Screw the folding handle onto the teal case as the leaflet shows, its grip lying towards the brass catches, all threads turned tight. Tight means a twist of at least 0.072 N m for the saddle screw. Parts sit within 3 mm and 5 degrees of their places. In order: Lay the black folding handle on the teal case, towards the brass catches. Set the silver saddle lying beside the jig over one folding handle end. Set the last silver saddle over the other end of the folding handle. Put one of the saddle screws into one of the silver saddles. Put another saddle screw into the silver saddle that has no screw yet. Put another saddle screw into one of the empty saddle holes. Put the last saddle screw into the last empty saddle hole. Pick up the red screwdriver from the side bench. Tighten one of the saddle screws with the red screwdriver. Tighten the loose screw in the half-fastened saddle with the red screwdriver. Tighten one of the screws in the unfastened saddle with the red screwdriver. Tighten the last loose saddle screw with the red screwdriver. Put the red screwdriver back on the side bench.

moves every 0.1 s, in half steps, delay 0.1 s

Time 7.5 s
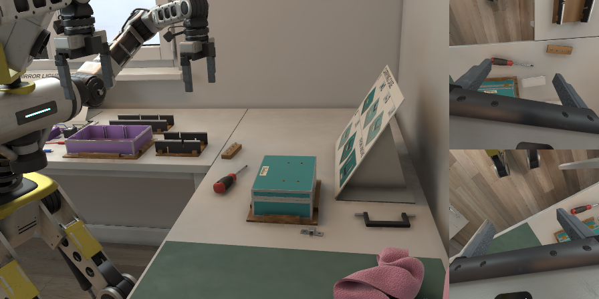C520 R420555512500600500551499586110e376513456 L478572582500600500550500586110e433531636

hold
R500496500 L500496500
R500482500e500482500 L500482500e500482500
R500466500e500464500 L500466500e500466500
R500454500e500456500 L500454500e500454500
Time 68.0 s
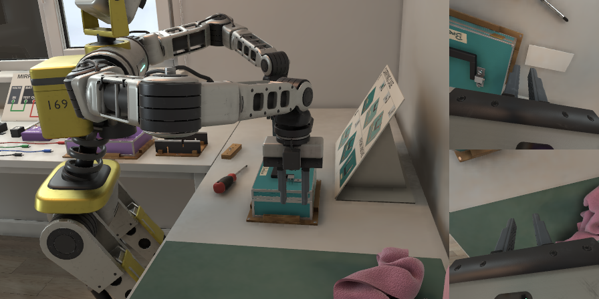C520 R527607462500600500597500477030e477540411 L527610563500600499514500599016e494537622

L439504602500490500500e418500590
L439508602500490500500e410504584
L439516600500490502500e406512574
L441526600502490502500
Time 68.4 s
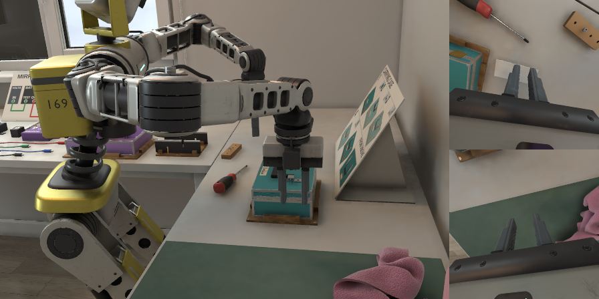C520 R527607462500600500597500477030e477540411 L514611585501600499506500600016e476538641

L442536596502492502500
L442544592500492502500
L448546581500492500500
L460540567502492500500
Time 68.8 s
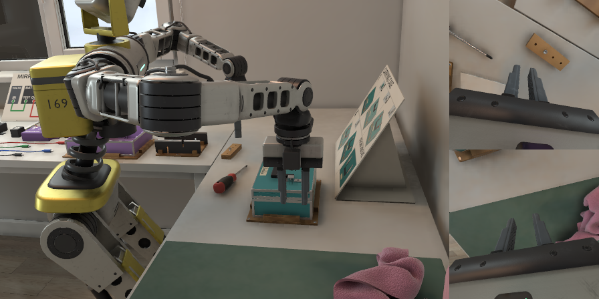C520 R527607462500600500597500477030e477540411 L502619606500600499500501600016e455543653

L473526545
L489510520
hold
L500500500
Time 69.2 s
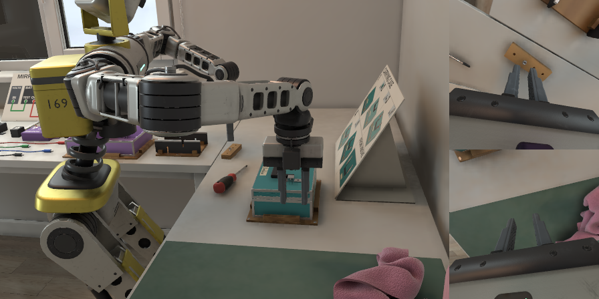C520 R527607462500600500597500477030e477540411 L497623613500600500497500600016e443546656

L500500500500498500500
hold
hold
L502516500
L502530500
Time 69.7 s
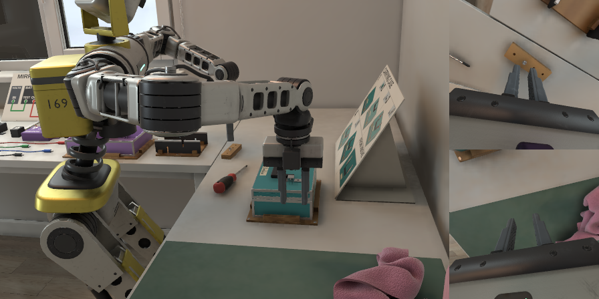C520 R527607462500600500597500477030e477540411 L497623613500600500496500600016e443546656

L500530500
L500522500
L500518500
L500518500
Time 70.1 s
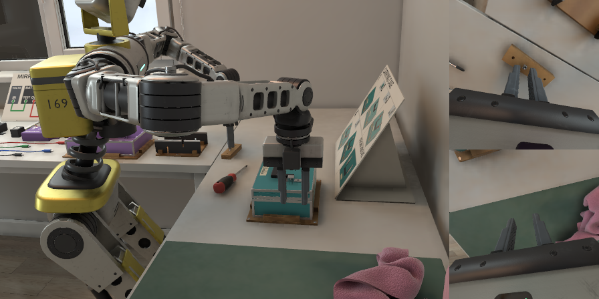C520 R527607462500600500597500477030e477540411 L497629613500600500496500600016e446547656

hold
hold
hold
L502500500500500500497
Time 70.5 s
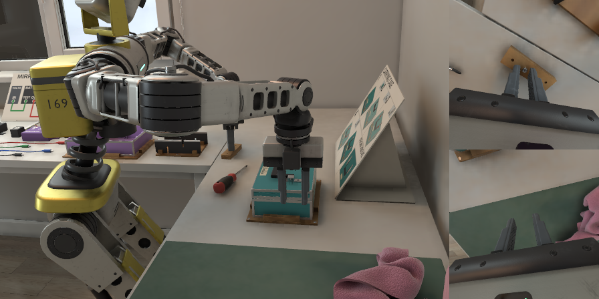C520 R527607462500600500597500477030e477540411 L497631613500600500496500600016e447547656

hold
L500500500500500500497
hold
L500500500500500500497
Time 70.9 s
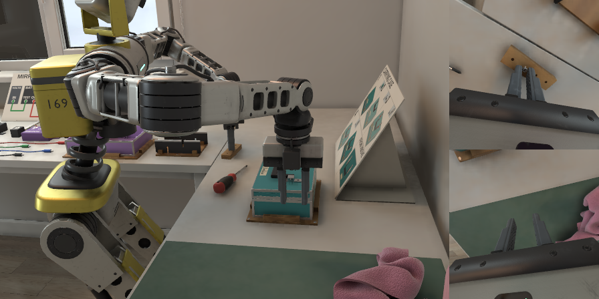C520 R527607462500600500597500477030e477540411 L497631613500600500496500600010e447547655

L500500500
hold
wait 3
L500482500
L502464496
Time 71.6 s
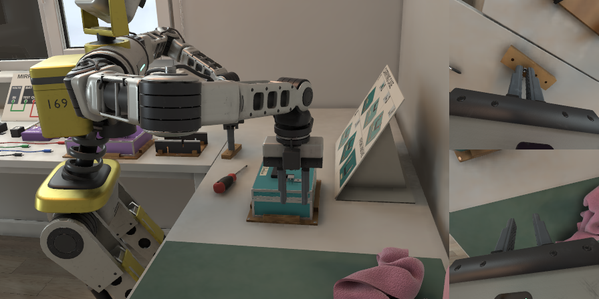C520 R527607462500600500597500477030e477540411 L497631613500600500496500600008e447547656

L509450478500502500500
L517442456500504500500
L526432433500506500500e556474485
L530428419500508500500e573464476
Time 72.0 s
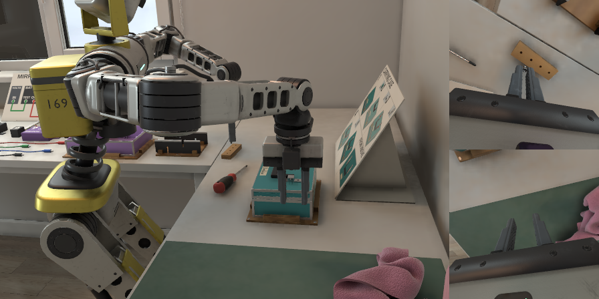C520 R527607462500600500597500477030e477540411 L499621609500600500498500600008e448546655

L534428411500508500500e585458466
L536432405500508502500
L539442399500508500500
L539454395500508500500
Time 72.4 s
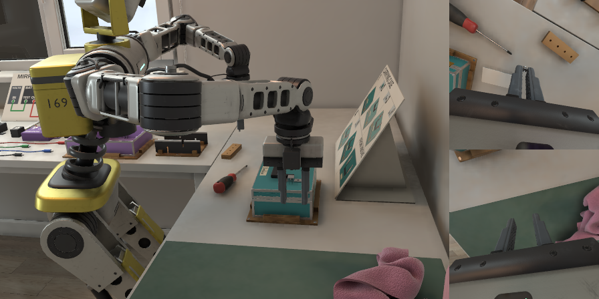C520 R527607462500600500597500477030e477539411 L506606590500600500504500600008e466537648

L541466391498508500500e588470422
L543478389498508500500e582474414
L543490389500506500500e578486406
L543498387500508500500e569494402
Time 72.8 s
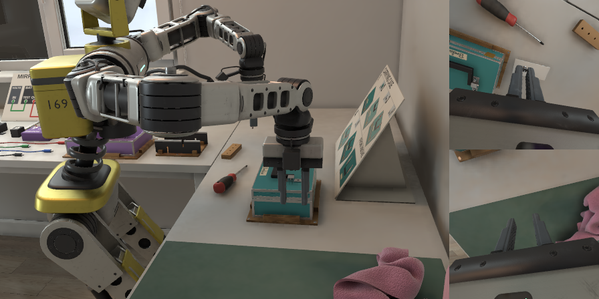C520 R527607462500600500597500477030e477540411 L514599570500600500509500600008e485531631

L543506385498508500500e561504396
L543512385498508498500e551510395
L543518387498508498500e543516389
L543522389500508498500
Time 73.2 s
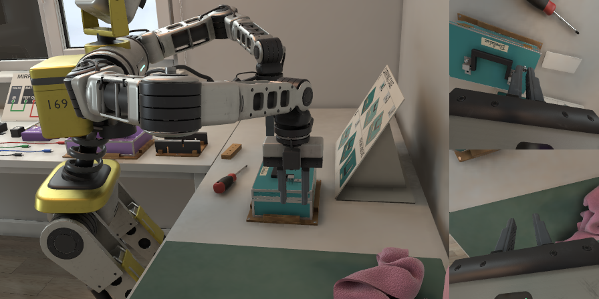C520 R527607462500600500597500477030e477540411 L524599542499600500515500599008e499531608

L543528391500508498500
L541532395498506498500
L536530409498506498500
L528524429
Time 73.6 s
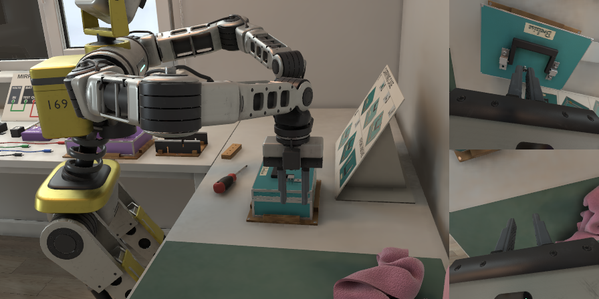C520 R527607462500600500597500477030e477540411 L533604518499600500520500598008e505537583

L517514462500504498500
hold
L504502504
hold
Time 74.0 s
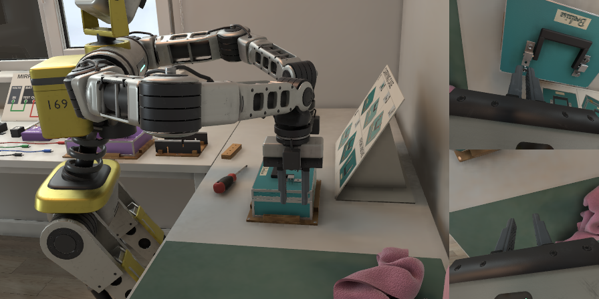C520 R527607462500600500597500477030e477540411 L536607508500600500523500597008e504541571

hold
hold
L502516502500498500497e500500496
L502530502
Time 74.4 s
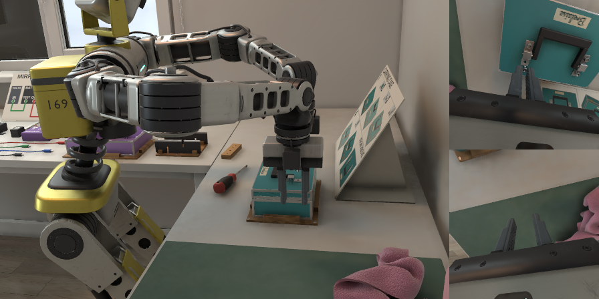C520 R527607462500600500597500477030e477540411 L537608508500600500523500597008e504541572

L502528500
L500518500
L500514500
L500512500
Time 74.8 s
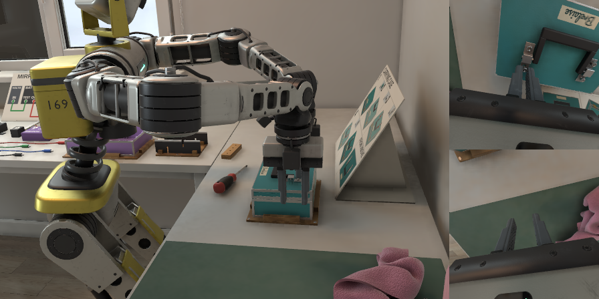C520 R527607462500600500597500477030e477540411 L537613508500600500522500598008e504543571

hold
hold
hold
L500500500500500500505
hold
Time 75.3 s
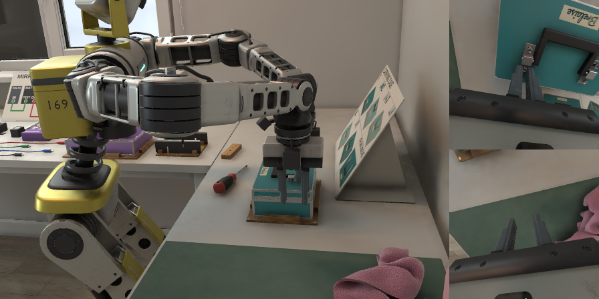C520 R527607462500600500597500477030e477540411 L537614508500600500522500598008e504544571

hold
hold
L500492500
L500478500
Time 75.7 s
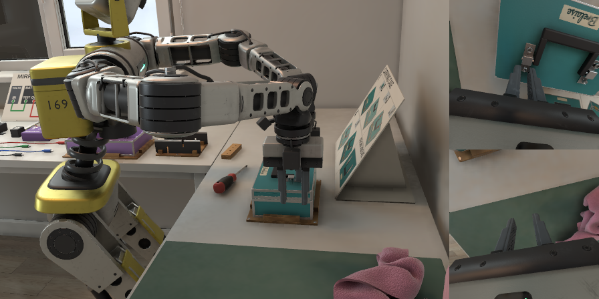C520 R527607462500600500597500477030e477540411 L537614508500600500522500598013e504544571

L494472508498508500535
L483476520500522500500
L465478539500540500500
L447478555500560502500
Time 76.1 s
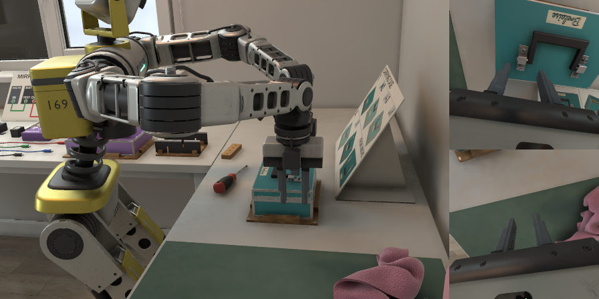C520 R527607462500600500597500477030e477540411 L534609511500600500533500594048e505541575

L438480568500574502500e496474586
L434486572500578500500e490476588
L432492574500580500500e486484584
L432496574502580502500e482492582
